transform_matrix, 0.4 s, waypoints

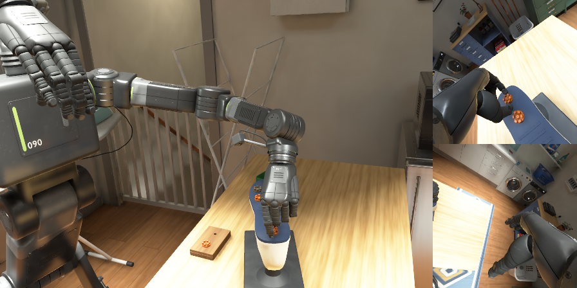R 440 -153 1359, 0 0 -100, 100 0 0, 96, tips 15 -12 123, 21 106 124, 4 106 125, -13 107 122, -28 104 102. L 589 181 1017, 0 1 -100, -39 92 1, 12, tips 14 -28 123, 16 -65 125, 7 -45 62, -11 -43 56, -22 -42 51. Base. Camera 949 -422 1480, -60 72 -35, 78 62 -6
right matrix: 0.000 1.000 0.002 0.440 1.000 0.000 -0.001 -0.153 -0.001 0.002 -1.000 1.359; gripper: 0.096; thumb: 0.015 -0.012 0.123; index: 0.021 0.106 0.124; middle: 0.004 0.106 0.125; ring: -0.013 0.107 0.122; little: -0.028 0.104 0.102
left matrix: -0.922 -0.387 0.003 0.589 -0.387 0.922 0.010 0.181 -0.006 0.008 -1.000 1.017; gripper: 0.012; thumb: 0.014 -0.028 0.123; index: 0.016 -0.065 0.125; middle: 0.007 -0.045 0.062; ring: -0.011 -0.043 0.056; little: -0.022 -0.042 0.051
base: 0.000 0.000 0.000

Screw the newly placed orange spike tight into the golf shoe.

right matrix: 0.001 1.000 0.001 0.441 1.000 -0.001 -0.002 -0.152 -0.002 0.001 -1.000 1.359
left matrix: -0.488 -0.873 0.003 0.589 -0.873 0.488 0.002 0.180 -0.003 -0.001 -1.000 1.016; gripper: 0.014; index: 0.015 -0.068 0.125; ring: -0.011 -0.043 0.055; little: -0.021 -0.041 0.051
